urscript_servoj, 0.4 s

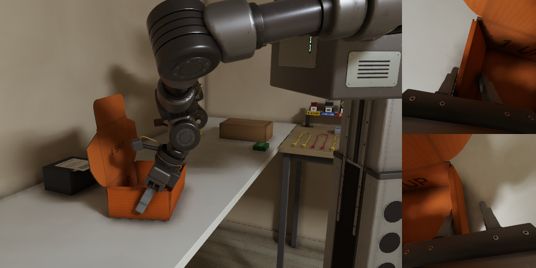R joints 84 12 -129 114 -69 -48 28, 477 -177 840, 49 -10 -87, -21 -98 0, 44. L joints 82 6 -120 99 -54 -42 -14, 526 38 840, 48 -11 -87, -21 -98 0, 44. Torso joints 800. Base. Camera 493 782 1191, -14 -96 -23, -99 15 0
servoj([1.4703, 0.2178, -2.2478, 1.9936, -1.1979, -0.8399, 0.4812]) # right
rq_move(153) # right
servoj([1.4232, 0.1024, -2.0929, 1.7220, -0.9349, -0.7299, -0.2436]) # left
rq_move(153) # left
set_torso([0.800])
set_base([0.000, 0.000, 0.0000])

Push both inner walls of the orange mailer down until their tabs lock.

servoj([1.4704, 0.2196, -2.2470, 1.9925, -1.1954, -0.8394, 0.4769]) # right
rq_move(160) # right
servoj([1.4228, 0.1021, -2.0927, 1.7217, -0.9349, -0.7309, -0.2438]) # left
rq_move(160) # left
set_base([0.000, 0.000, -0.0002])
